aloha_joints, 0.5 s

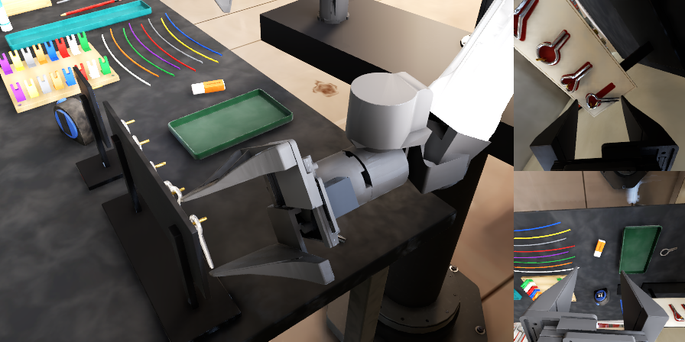R joints 2 5 97 66 92 16, 364 -283 166, 21 -3 -98, 23 97 2, 75. L joints 16 44 106 -61 99 54, 660 120 123, 99 -12 1, 8 58 -81, 75. Camera 792 393 453, -44 -62 -65, -79 62 -5
[0.277, 0.773, 1.847, -1.059, 1.723, 0.944, 1.00, 0.037, 0.083, 1.685, 1.159, 1.605, 0.273, 1.00]

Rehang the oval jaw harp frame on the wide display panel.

[0.277, 0.774, 1.846, -1.041, 1.727, 0.946, 1.00, 0.037, 0.083, 1.685, 1.159, 1.605, 0.273, 1.00]
